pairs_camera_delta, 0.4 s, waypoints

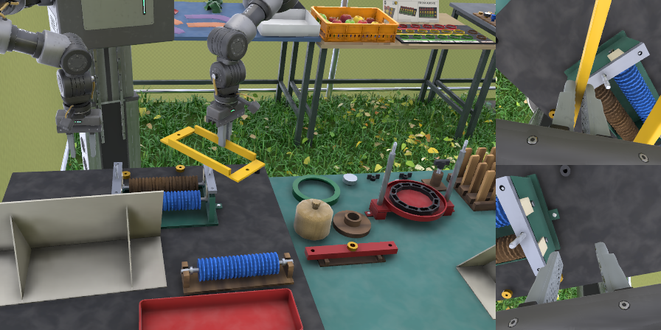R -449 -35 1403, -7 84 54, -98 3 -18, 40. L -67 -69 1468, -7 84 54, -63 38 -68, 9. Base. Camera 957, 7 -84 -54

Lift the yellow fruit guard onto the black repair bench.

R: position x=+0 y=+0 z=+0 | L: position x=+101 y=+49 z=+35 rotation rx=-1.9 ry=+24.7 rz=+15.5 grip=-9 | base forward=+0 left=+0 turn_left=+0.0
